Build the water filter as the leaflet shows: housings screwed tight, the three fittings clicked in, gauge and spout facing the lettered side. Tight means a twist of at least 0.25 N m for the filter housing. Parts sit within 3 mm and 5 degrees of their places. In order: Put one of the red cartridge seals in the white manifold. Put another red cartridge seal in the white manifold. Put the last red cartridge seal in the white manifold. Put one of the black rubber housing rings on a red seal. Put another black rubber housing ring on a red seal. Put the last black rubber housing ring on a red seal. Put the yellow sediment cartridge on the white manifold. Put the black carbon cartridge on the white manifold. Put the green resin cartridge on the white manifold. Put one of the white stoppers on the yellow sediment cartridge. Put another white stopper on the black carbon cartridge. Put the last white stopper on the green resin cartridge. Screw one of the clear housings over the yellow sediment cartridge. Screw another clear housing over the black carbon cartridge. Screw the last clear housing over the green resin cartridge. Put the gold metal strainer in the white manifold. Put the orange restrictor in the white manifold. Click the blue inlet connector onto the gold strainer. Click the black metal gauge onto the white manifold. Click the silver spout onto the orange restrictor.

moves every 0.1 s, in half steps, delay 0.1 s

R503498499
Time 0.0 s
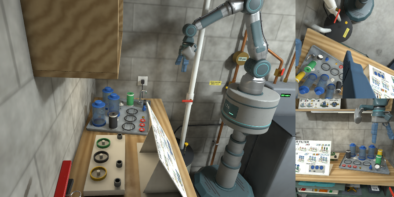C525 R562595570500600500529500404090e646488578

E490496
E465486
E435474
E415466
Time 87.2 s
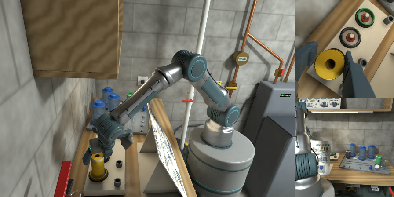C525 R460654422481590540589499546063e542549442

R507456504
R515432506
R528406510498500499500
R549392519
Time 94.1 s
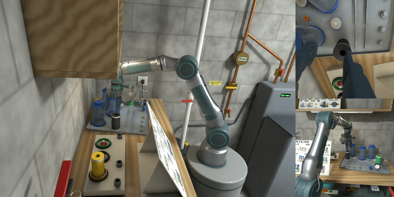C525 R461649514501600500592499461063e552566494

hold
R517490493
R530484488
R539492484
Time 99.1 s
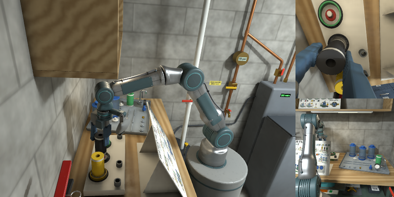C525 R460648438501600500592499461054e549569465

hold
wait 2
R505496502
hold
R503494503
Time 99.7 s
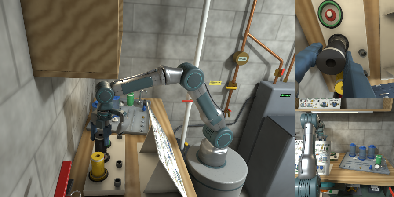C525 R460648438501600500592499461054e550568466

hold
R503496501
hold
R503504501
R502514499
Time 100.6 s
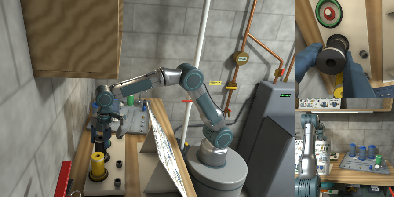C525 R460653438501600500592499461054e548569465

R503514501
hold
hold
R503498501500500500510
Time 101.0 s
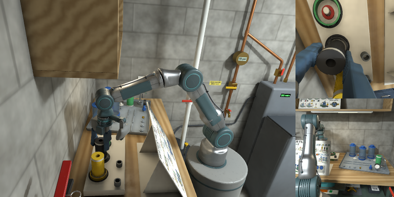C525 R460655438501600500592499461054e548570465

hold
hold
hold
hold
R506492500
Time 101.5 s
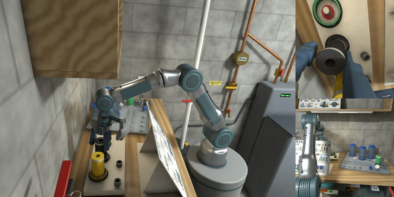C525 R460656438501600500592499461064e548570465

R510484498
R508468499
R508452503
R518430516499504498500
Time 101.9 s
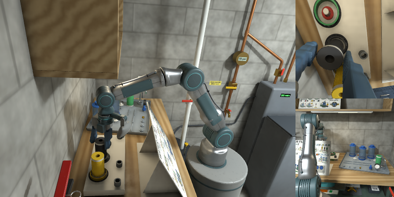C525 R461650438501600500592499461064e550568465

R533420536500508496500
R534442573500514496500
R529478603500516496500
R521496621501516497500
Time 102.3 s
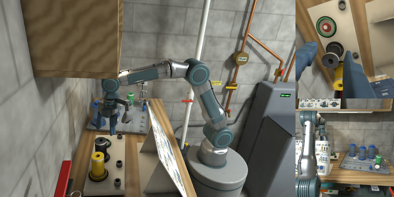C525 R467639452504600499588497453064e557563472

R517498622502516499500
R514500621503516501500
R511502622503514501500
R511502622503514501500
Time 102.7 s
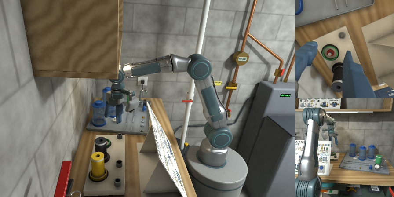C525 R470639478504600499582497443064e561560481

R511500621503514501500
R511502623503514500500
R510502624503514500500
R508502623501514502500
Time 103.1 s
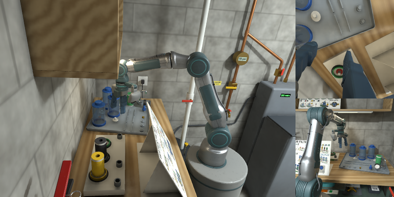C525 R472640505503600500576497435064e562560490

R510502621501514502500
R510504621503516500500
R509504622503516500500
R507506622501514501500
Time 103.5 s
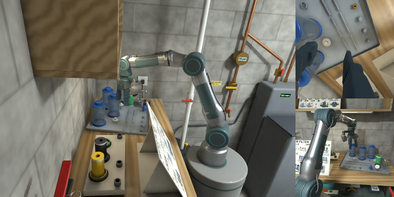C525 R473641531503600499567497426064e559563499

R508506621501514501500
R510506620503516503500
R510508620503516503500
R511510620502514501500
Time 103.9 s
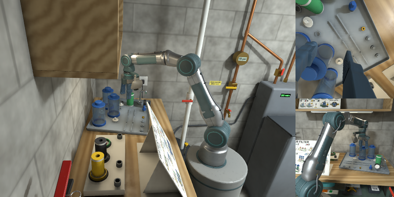C525 R475643558501600499559498419064e555568511

R510512619502514501500
R513516616503516502500
R514518607503516502500
R511516582502512501500
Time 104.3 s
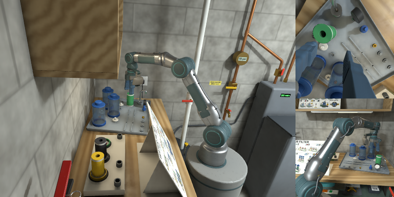C525 R477646583500600499549499413064e551577525

R506510554502508501500
R503504524
R503498506
R501496498503500499500
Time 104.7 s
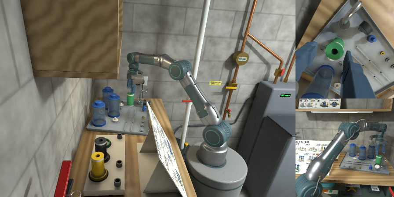C525 R478648591500600499546499411064e550580530

hold
hold
R502498496
hold
R500508496
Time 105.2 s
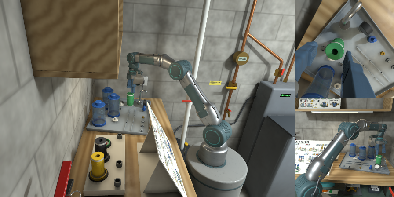C525 R478648591500600500546500411064e550580530

R496530495
R494548495
R497558496
R501552498
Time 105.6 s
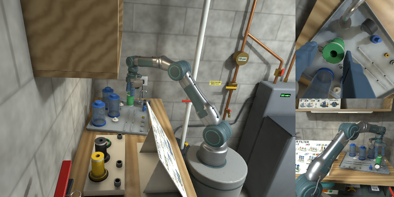C525 R477658591501600500546500411064e549582530

R502538501
R500520500501500503500
R501506498
hold
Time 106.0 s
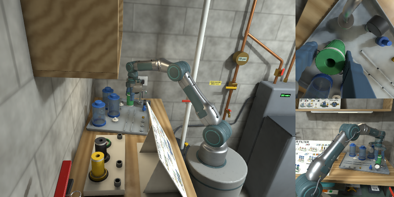C525 R477664591500600500546500411064e548582531

R502496496
R502498496500500500481
hold
hold
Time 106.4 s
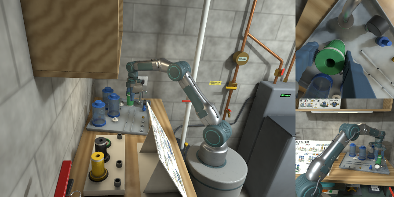C525 R477664591499600500546500411054e548582531

hold
R502492496
R502484496
R501476498
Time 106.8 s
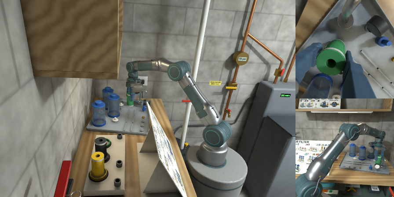C525 R477663591500600500546500411053e549582530

R501472498
R501474498
hold
hold
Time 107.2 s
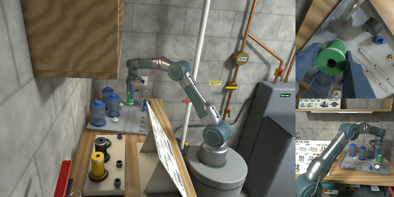C525 R477659591500600500546500411053e549582530

hold
hold
R500496496
R499496493
hold
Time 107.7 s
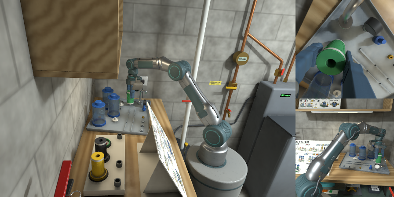C525 R477659591500600500546500411053e549582530

hold
hold
R500488478
R500482453
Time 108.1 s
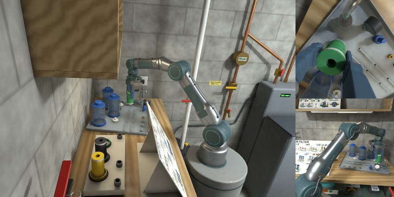C525 R477659589500600500546500411053e549581529

R498480416
R496486390
R493488377
R493490375
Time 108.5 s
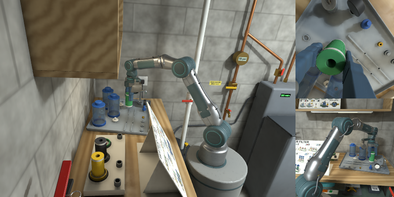C525 R476656568500600501546501411053e553571516

R491490374
R486488374
R484486375
R481486375
